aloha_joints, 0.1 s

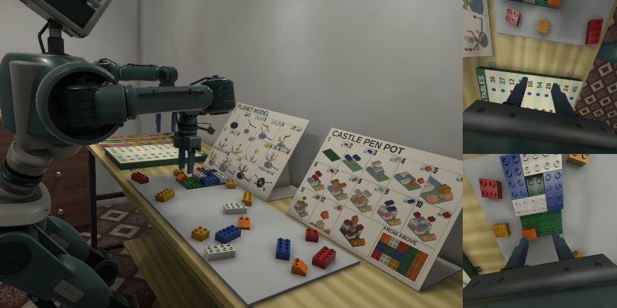R joints 96 13 -106 95 -85 75 78, 421 7 69, 0 0 -100, 5 -100 0, 48. L joints 99 52 -92 109 97 -93 -38, 433 217 163, 0 0 -100, -100 10 0, 48. Torso joints 307. Base. Camera -106 -1029 441, 55 80 -26, 83 -55 8
[1.731, 0.899, -1.611, 1.904, 1.695, -1.617, -0.664, 0.44, 1.682, 0.220, -1.842, 1.661, -1.485, 1.310, 1.362, 0.44, 0.307, 0.000, 0.000, 0.000]

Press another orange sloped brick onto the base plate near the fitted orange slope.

[1.730, 0.899, -1.612, 1.904, 1.694, -1.616, -0.663, 0.44, 1.716, 0.382, -1.869, 1.779, -1.487, 1.300, 1.182, 0.44, 0.308, 0.000, 0.000, 0.000]
